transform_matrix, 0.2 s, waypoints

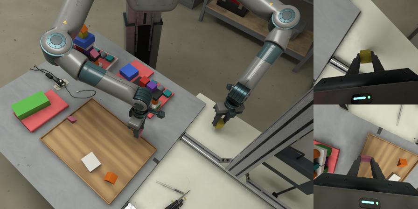R 635 -149 104, 1 0 -100, 81 -59 1, 38. L 632 272 66, 0 0 -100, 5 100 0, 38. Base. Camera 1087 -263 1015, -53 21 -82, 21 97 11
right matrix: 0.590 0.808 0.006 0.635 0.808 -0.590 0.000 -0.149 0.003 0.005 -1.000 0.104; gripper: 0.038
left matrix: -0.999 0.049 0.005 0.632 0.049 0.999 0.003 0.272 -0.004 0.004 -1.000 0.066; gripper: 0.038
base: 0.000 0.000 0.000

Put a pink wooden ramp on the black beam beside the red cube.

right matrix: 0.631 0.776 0.001 0.599 0.776 -0.631 0.000 -0.144 0.001 0.001 -1.000 0.162; gripper: 0.028
left matrix: -0.999 0.049 0.006 0.632 0.049 0.999 0.005 0.272 -0.005 0.005 -1.000 0.066; gripper: 0.000
